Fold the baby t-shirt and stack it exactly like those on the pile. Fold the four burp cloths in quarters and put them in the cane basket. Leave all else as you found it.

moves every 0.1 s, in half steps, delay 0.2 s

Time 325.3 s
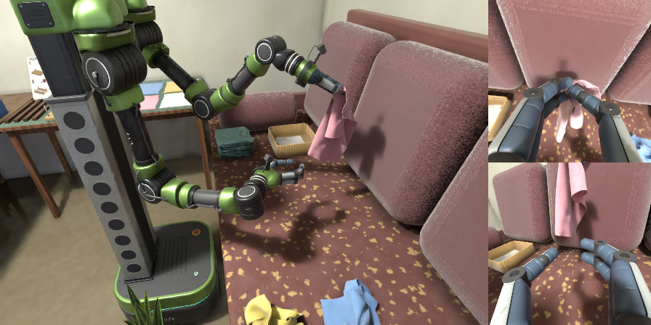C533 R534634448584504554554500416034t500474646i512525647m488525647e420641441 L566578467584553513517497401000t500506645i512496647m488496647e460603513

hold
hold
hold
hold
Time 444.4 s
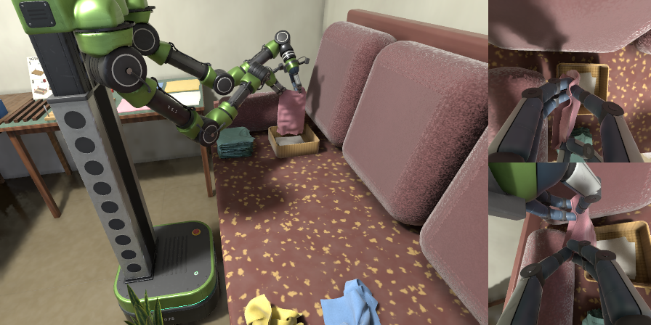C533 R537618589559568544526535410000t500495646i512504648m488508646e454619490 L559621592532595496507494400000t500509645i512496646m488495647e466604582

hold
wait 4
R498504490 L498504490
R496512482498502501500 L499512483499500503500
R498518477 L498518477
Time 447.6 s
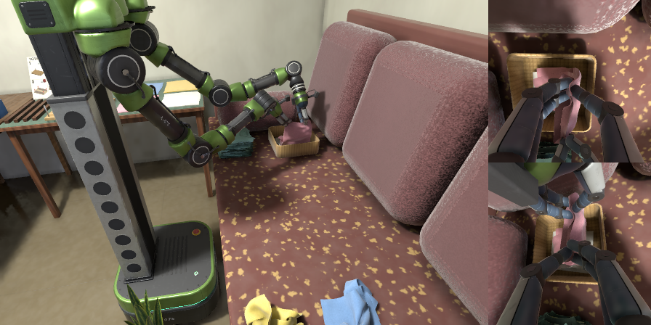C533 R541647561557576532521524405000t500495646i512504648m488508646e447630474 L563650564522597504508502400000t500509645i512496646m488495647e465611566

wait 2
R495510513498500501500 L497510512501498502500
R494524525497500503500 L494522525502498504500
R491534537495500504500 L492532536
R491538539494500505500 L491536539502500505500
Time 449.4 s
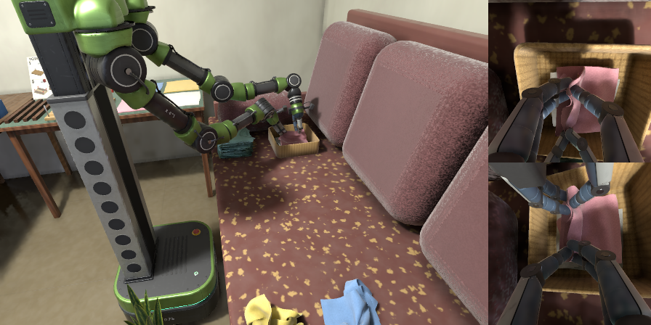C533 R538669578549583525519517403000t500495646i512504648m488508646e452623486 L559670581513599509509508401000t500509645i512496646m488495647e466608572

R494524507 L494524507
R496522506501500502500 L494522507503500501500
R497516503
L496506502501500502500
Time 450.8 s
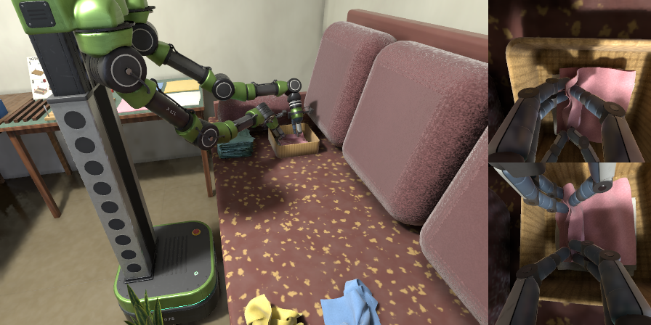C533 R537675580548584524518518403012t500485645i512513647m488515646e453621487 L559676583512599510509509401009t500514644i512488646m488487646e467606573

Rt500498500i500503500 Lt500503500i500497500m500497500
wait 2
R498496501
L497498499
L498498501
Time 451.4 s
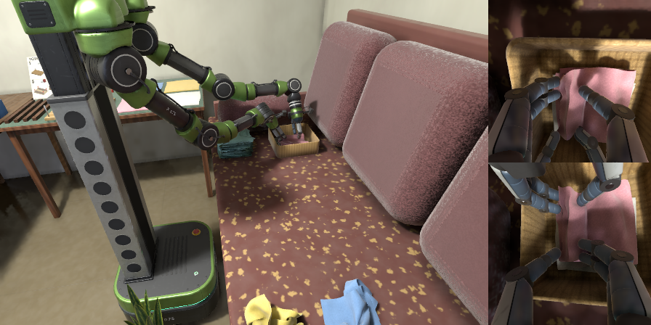C533 R537675580548584525518518403026t500478645i512521647m488521646e453621487 L559676583512599510509509401026t500522645i512479646m488479646e467606573

R498498501
L498496501
R498498501
R498498501 L496496502
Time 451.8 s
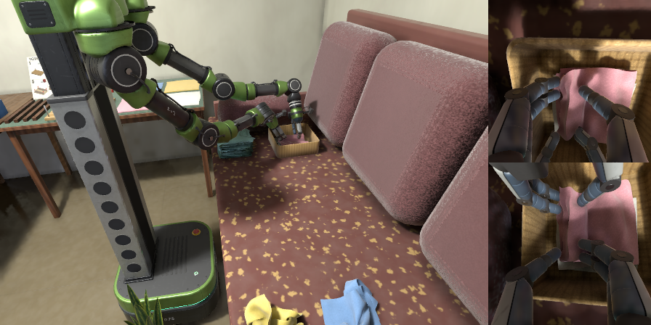C533 R537675580548584524518518403026t500478645i512521647m488521646e453621488 L559676583512599510509509401026t500522645i512479646m488479646e467606573

hold
hold
hold
hold
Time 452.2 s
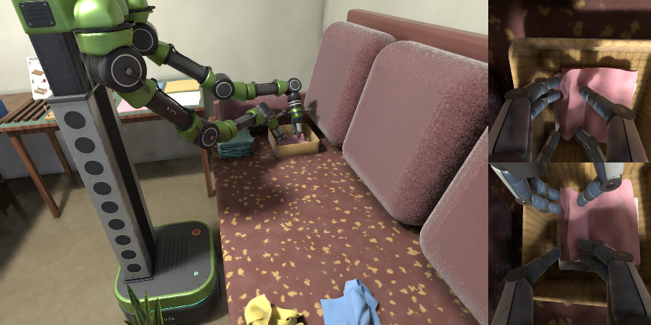C533 R537675580548584524518518403026t500478645i512521647m488521646e453620488 L559676584512599510509509401026t500522645i512479646m488479646e467606573

R497484497t500494500i500506500m500506501 L498484496t500504500i500496500m500496500
R498470496 L498470496
R498460496t500495500m500505500 L498458496
R499454492 L496454495
R495448474501502502500 L493450490500500496500
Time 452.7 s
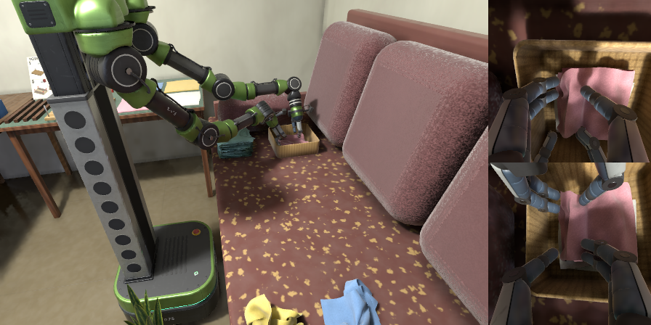C533 R537671580548584525518518403036t500473645i512526647m488526647e453621488 L559672584512599510509509401033t500526645i512476646m488475646e467607573

R492442453501504502500 L488446483498498490500
R491440436501506502500 L486442478498498486500
R490436430502506504500 L483442477497498484500
R490436425502506504500 L483440477497498484500
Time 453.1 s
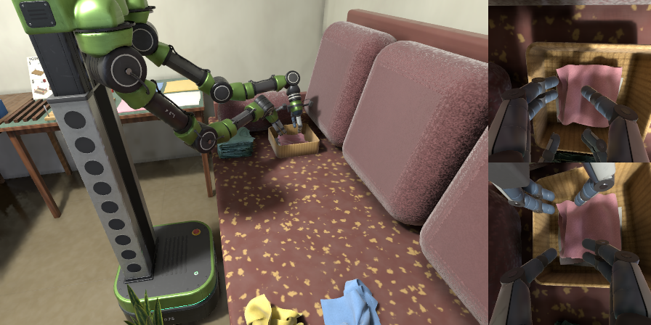C533 R536663575548584524517518403038t500472646i512527647m488527646e450624484 L558664582516598510510508401034t500526645i512475646m488475646e463612572

R489436426502504504500 L483442477497498484500
R490436425503504503500 L483442477497498484500
R492438425502506504500 L483444477497498484500
R493450411500510509500 L479448479499498483500
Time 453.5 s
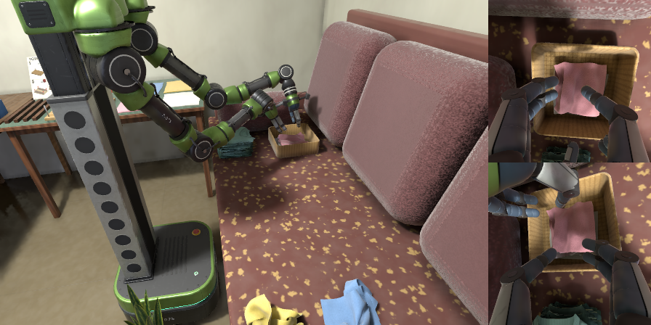C533 R535653563547585524514520403038t500472646i512527647m488527646e447629477 L556655578525596508512506401034t500526645i512475646m488475646e457618570

R494462395497514512500 L475456478498498481500
R497472381497518517500 L470464478497498479500
R497476376497520517500 L469468479497498479500
R498478374496520520500 L468468482497498479500
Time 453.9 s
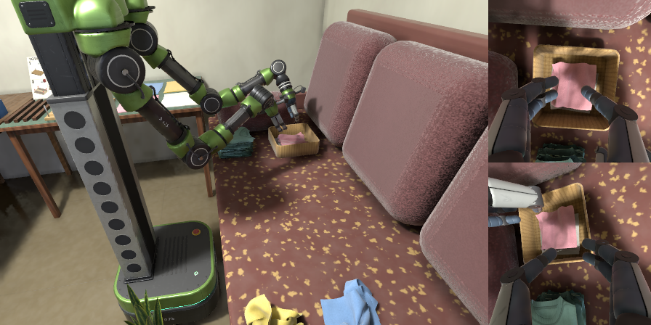C533 R534646550544587522508520402038t500472646i512527647m488527646e446631472 L553648576534594508513504401034t500526645i512475646m488475646e453621569

R497478381495520518500 L470470483498498481500
R498484413495514513500 L478478486498498486500
R497490451497508508500
L494494496
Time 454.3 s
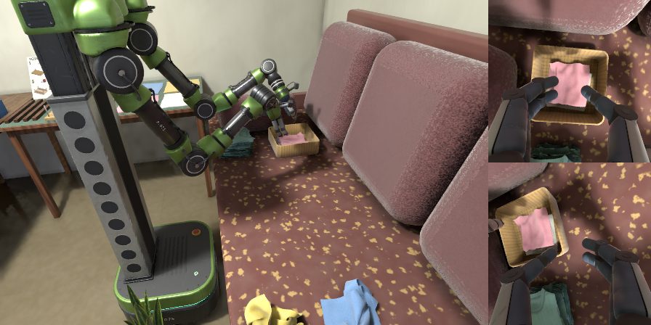C533 R533642529537592515494519402038t500472646i512527647m488527646e445634465 L548643572545589507515500401034t500526645i512475646m488475646e444628567

hold
hold
hold
hold
hold
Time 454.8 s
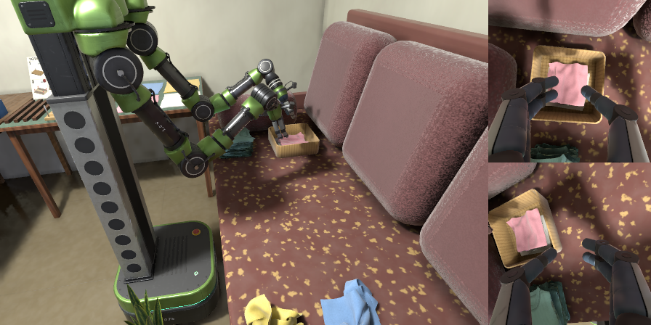C533 R533642526535592514493518402038t500472646i512527647m488527646e445634464 L547642572546589507515500401034t500526645i512475646m488475646e443628566

R498500501
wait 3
R503498463501510502500t500503500i500497500m500497500 L497494484499506494500
R506498427502520505500t500505499i500496499 L494490468499512487500
R510498397504526509500t500502500i500497500 L493486455499518483500
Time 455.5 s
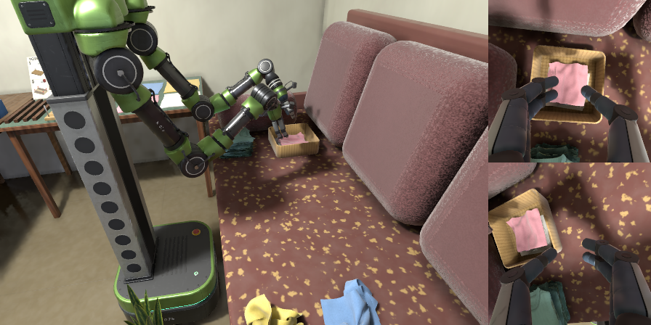C533 R533642526535593514492518402037t500472646i512527647m488526646e445634464 L548642572547588506514500401034t500526645i512475646m488475646e443629566

R510498386504528509500t500505499i500496499m500496499 L493484450498520481500
R511498383504530509500t500499500i500500501m500499500 L493484450498520481500
R511500383502530510500i500501500 L493484450498520481500
R511498383502530510500t500498501m500501501 L493484450498520481500
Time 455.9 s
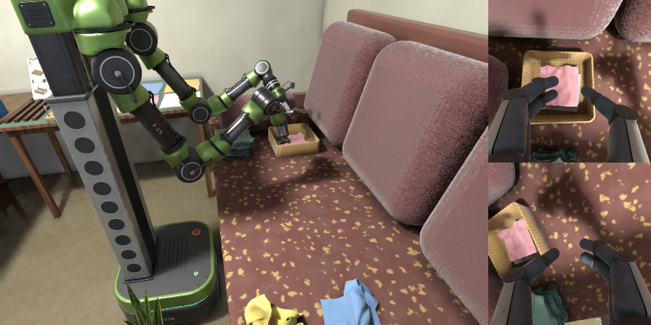C533 R535642509533594511476519405029t500477645i512523646m488523646e442636458 L547640564555583500504498400034t500526645i512475646m488475646e439631564

R511498383502530510500 L493486450498520481500
R511498383502530510500 L493484450498520481500
R511498383502530510500 L491484451498520481500
R511498383504532509500 L491484451498520481500
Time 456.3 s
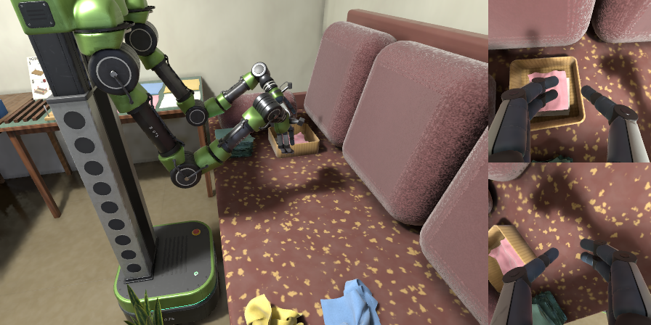C533 R537642490529595508460519411032t500475646i512524646m488524647e441637452 L546637556563577493493497400034t500526645i512475646m488475646e436633563

R509498384502532510500 L493484450498520481500
R510498386502530510500 L493486450498520481500
R512498385502530510500 L493486450498522481500
R512498385502530510500 L494484452498522481500
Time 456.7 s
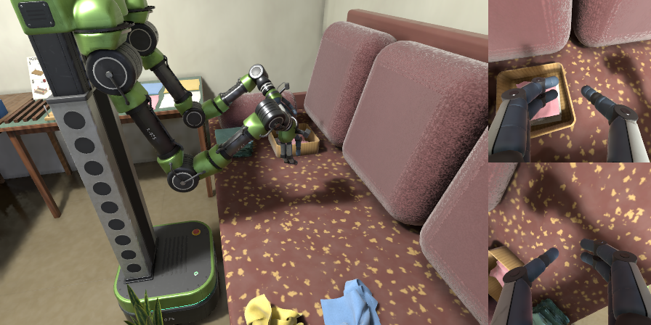C533 R539642471525597505444518419032t500475646i512524646m488524647e442637448 L545635548570570485481497402034t500526645i512475646m488475646e433634561

R511498383502530510500 L494484452498520481500
R511498383502530510500 L494484452498520481500
R511500383504532509500 L494486452496520482500
R509506384504534509500 L495490454494522481500
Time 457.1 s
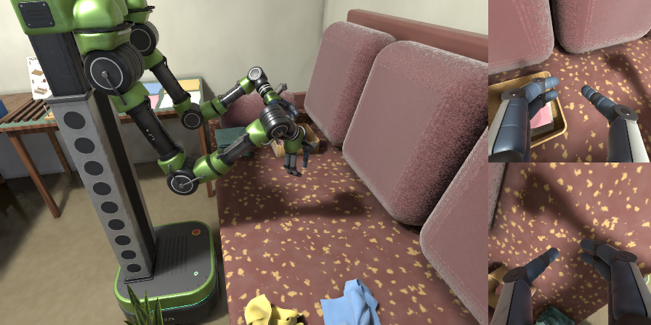C533 R541642452520598503430516430032t500475646i512524646m488524647e444636443 L545633540574562476470499405034t500526645i512475646m488475646e431635560

R508512387503538507500 L495494456492522482500
R508516387502540505500 L494498459490522483500
R506520387502540505500 L494500459490522483500
R507520385502542505500 L496500458487522482500
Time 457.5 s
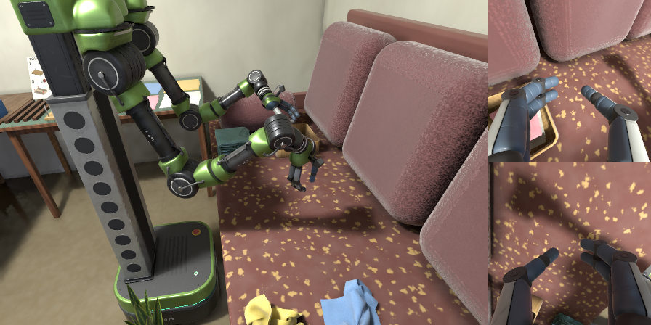C533 R542644433516599503417515446032t500475646i512524646m488524647e446635438 L544631532577554465458499409034t500526645i512475646m488475646e430635559

R507520385502542505500 L496500458487522482500
R507520385501542508500 L496500458487522482500
R508520387501540506500 L496502458488522483500
R506520387501540506500 L496500458488522483500
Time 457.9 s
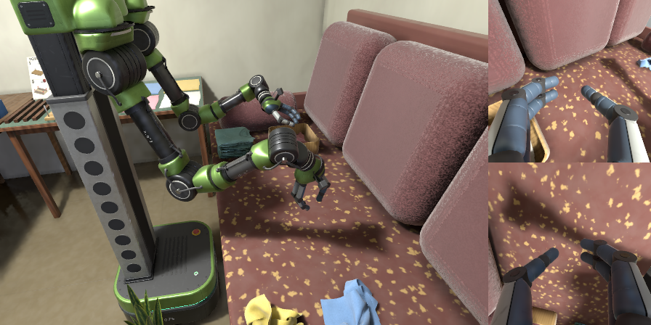C533 R544648415512599501406512467032t500475646i512524646m488524647e448634433 L544631525576543452447498415034t500526645i512475646m488475646e429636558

R506520387502542505500 L497500460488522483500
R505520386502542505500 L497500460490522483500
R507520385502542505500 L497500460489522481500
R508518387502542505500 L496500458487522482500
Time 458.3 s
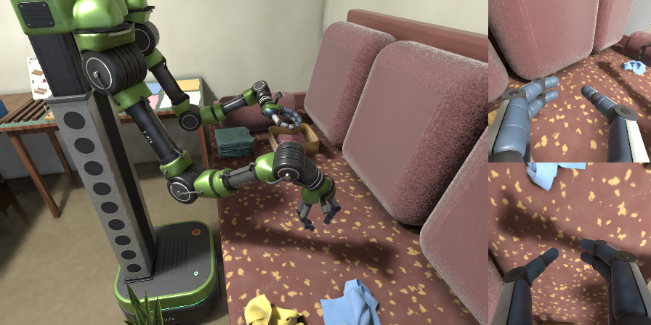C533 R545651398509600501401509487032t500475646i512524646m488524647e450632429 L544631519574534442438498421034t500526645i512475646m488475646e430635558

R507520389502540505500 L497500460488520483500
R506530403501534506500 L499502468489518485500
R507544418501528506500 L500502476491514489500
R508552430498524505500 L502502484491512491500
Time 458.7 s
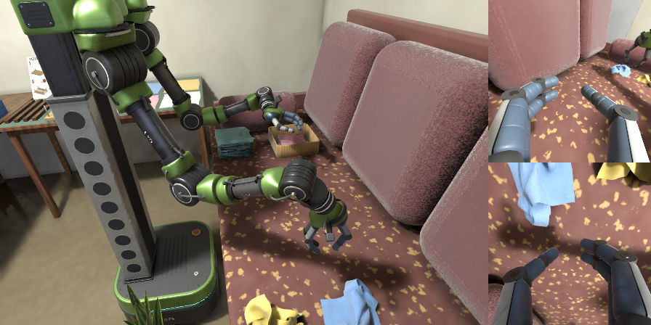C533 R546655378505600501401505512032t500475646i512524646m488524647e455627420 L543631511568522430429500430034t500526645i512475646m488475646e433634557

R508558435498522505500 L501502487490512492500
R509558437498522505500 L501504487490510492500
R509556441498520505500 L499504487490510492500
R506538455
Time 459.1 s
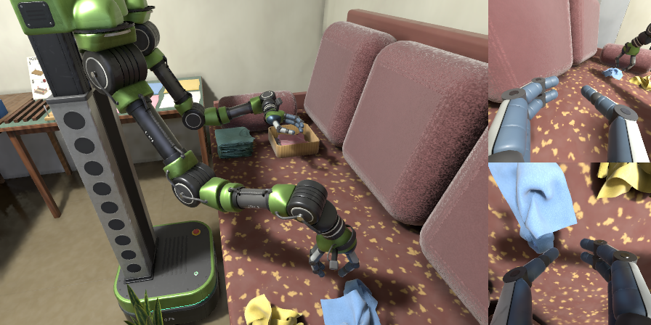C533 R548663368502600501403502524032t500475646i512524646m488524647e457625417 L544632508565515425424500434034t500526645i512475646m488475646e435633557

L498498496
hold
hold
hold
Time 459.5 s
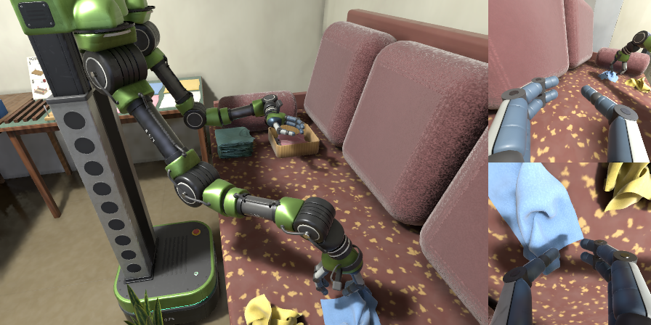C533 R549670361500600501405499531032t500475646i512524646m488524647e460622413 L544632507563511423422500437034t500526645i512475646m488475646e436633557

hold
hold
R497498503 L499500503
R498498505 L498500505
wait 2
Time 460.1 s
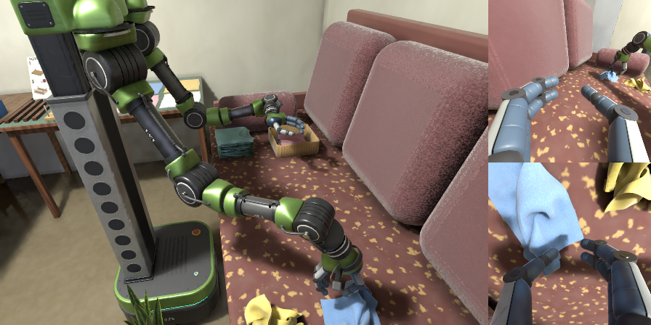C533 R549670361500600500405500531032t500475646i512524646m488524647e460622414 L544632507563511423422500437034t500526645i512475646m488475646e436633557

hold
hold
R507530490t500499500i500501500m500501500
R512558483
R510572484
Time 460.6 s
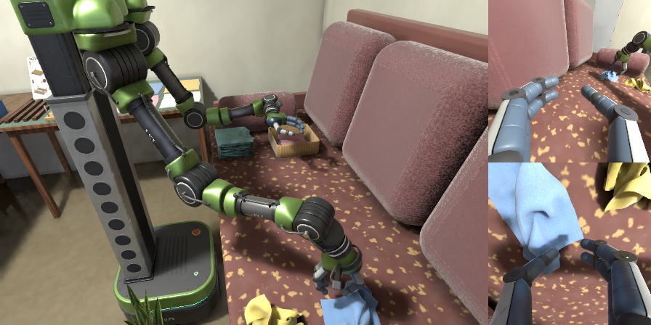C533 R549670361500600500405500531032t500475646i512524646m488524647e460622414 L544632507563511423422500437034t500526645i512475646m488475646e436633557

R507562490
R501540497
R498522501
R496512502
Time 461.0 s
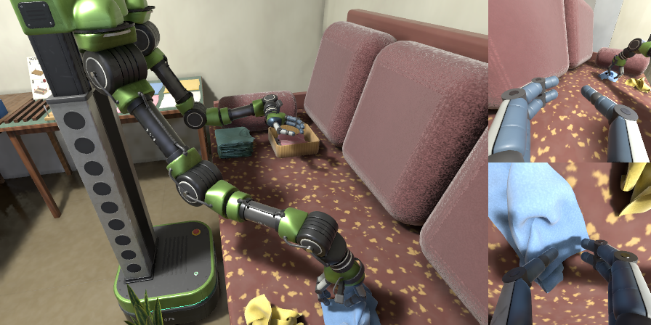C533 R551681359499600500405499531034t500474646i512525647m488525647e462619412 L544632507563511423422500437034t500526645i512475646m488475646e436633557

R498506501
R498504501
hold
hold
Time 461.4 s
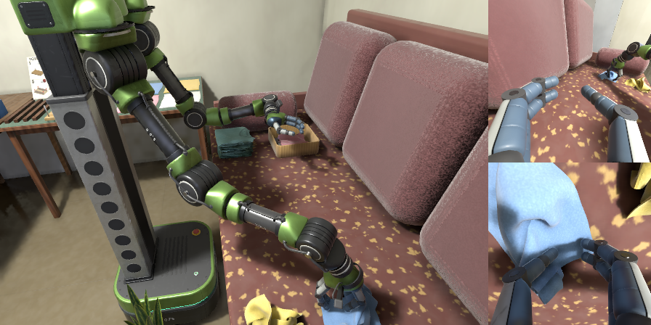C533 R551683359500600500405500531034t500474646i512525647m488525647e462619412 L544632507563511423422500437034t500526645i512475646m488475646e436633557

Rt500505500i500496500m500495500
Ri500495500
Rt500506500m500494500
Rt500506500i500495500m500495500
Rt500506500i500495500m500495500
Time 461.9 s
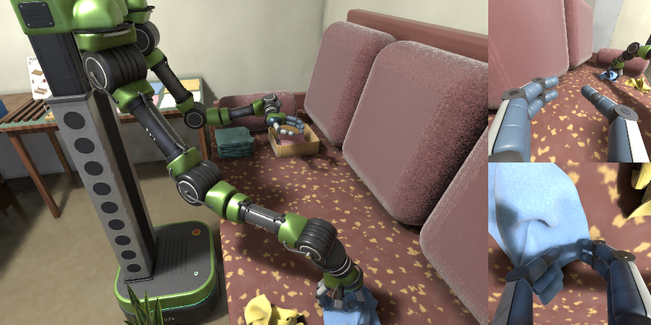C533 R551683359500600500405500531026t500478646i512522646m488521647e462619412 L544632507563511423422500437034t500526645i512475646m488475646e436633557

Rt500506500i500495500m500495500
Rt500506500i500495500m500495500
Rt500506500i500495500m500495500
Rt500506500i500495500m500495500
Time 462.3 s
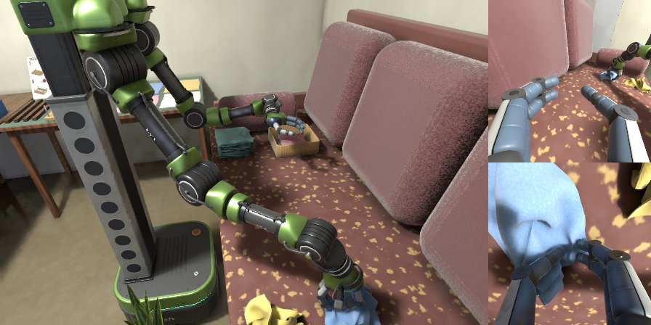C533 R551683359500600500405500531012t500486646i512516646m488515647e462619412 L544632507563511423422500437034t500526645i512475646m488475646e436633557

Rt500506500i500495500m500495500
Rt500506499i500495500m500494500
Rt500507499i500495500m500494500
Rt500507499i500494499m500494499
